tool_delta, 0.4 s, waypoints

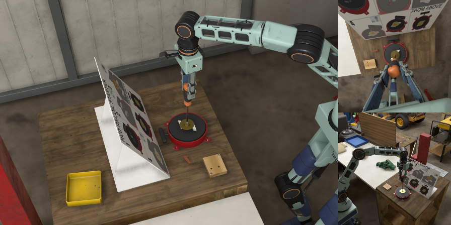R 23 1199 1175, 0 100 0, -39 0 92, 32. Base. Camera 1434, -3 75 67, 100 4 0

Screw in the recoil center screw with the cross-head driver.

R504497497501499559491 B500500500
